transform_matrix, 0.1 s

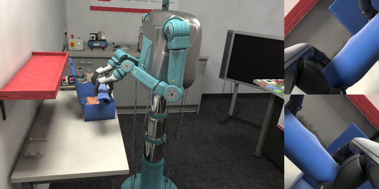R 365 -86 239, 17 3 -99, 98 13 17, 42, tips 15 16 124, 20 74 126, 4 73 125. L 366 78 238, 18 -3 -98, -97 14 -18, 40, tips 15 -15 125, 21 -71 126, 4 -69 125. Base. Camera 497 1366 768, -25 -89 -37, -97 25 6
right matrix: -0.131 0.977 0.166 0.365 0.991 0.129 0.026 -0.086 0.004 0.168 -0.986 0.239; gripper: 0.042; thumb: 0.015 0.016 0.124; index: 0.020 0.074 0.126; middle: 0.004 0.073 0.125
left matrix: -0.146 -0.973 0.177 0.366 -0.989 0.143 -0.027 0.078 0.001 -0.179 -0.984 0.238; gripper: 0.040; thumb: 0.015 -0.015 0.125; index: 0.021 -0.071 0.126; middle: 0.004 -0.069 0.125
base: 0.000 0.000 0.000

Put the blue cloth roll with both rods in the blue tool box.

right matrix: -0.136 0.977 0.166 0.364 0.991 0.133 0.027 -0.085 0.005 0.168 -0.986 0.241; gripper: 0.027; thumb: 0.017 0.039 0.119; index: 0.020 0.059 0.122; middle: 0.005 0.065 0.123
left matrix: -0.148 -0.973 0.178 0.365 -0.989 0.146 -0.029 0.077 0.002 -0.180 -0.984 0.239; gripper: 0.025; thumb: 0.017 -0.036 0.121; index: 0.021 -0.058 0.123; middle: 0.004 -0.062 0.123
base: -0.001 -0.006 0.002
